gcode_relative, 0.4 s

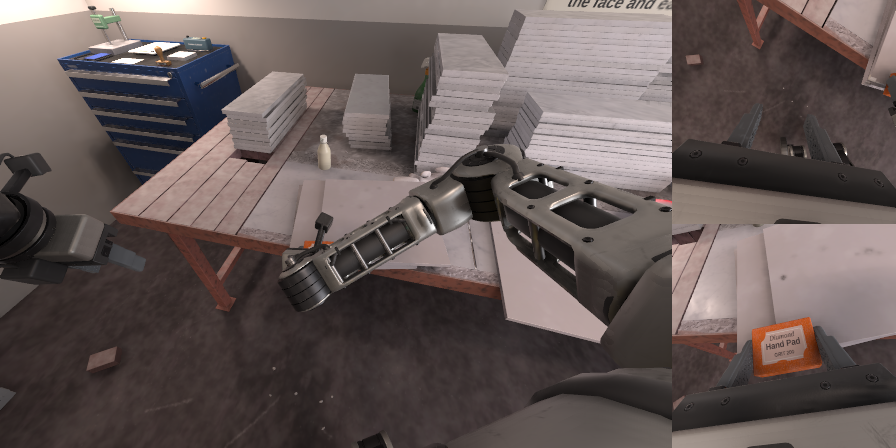R 463 -92 860, 72 -26 -64, -34 -94 0, 73. L 426 228 1001, 33 -9 -94, -26 -97 0, 55. Base. Head -17 46. Camera 117 -24 1318, 66 -20 -72, -29 -96 0

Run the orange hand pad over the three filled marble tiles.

T1 G91 G1 X13.9 Y-4.7 Z33.2 A0.0 B0.0 C0.0 S70.8
